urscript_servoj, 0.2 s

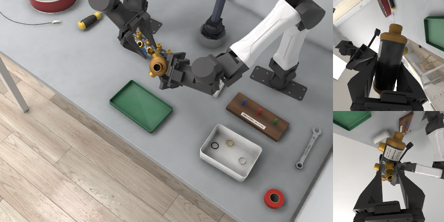R joints 19 -9 109 33 36 -24, 340 -69 1007, 14 91 -40, -95 24 20, 42. L joints 27 6 119 -17 29 33, 341 -25 981, 1 -99 -15, 66 12 -74, 52. Camera 940 320 1836, -46 -25 -85, -50 86 2
servoj([0.3315, -0.1647, 1.8999, 0.5793, 0.6270, -0.4154]) # right
rq_move(112) # right
servoj([0.4737, 0.0978, 2.0784, -0.2940, 0.5022, 0.5712]) # left
rq_move(77) # left

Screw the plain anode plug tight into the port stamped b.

servoj([0.3678, -0.2324, 1.9527, 0.5641, 0.6515, -0.8077]) # right
rq_move(111) # left
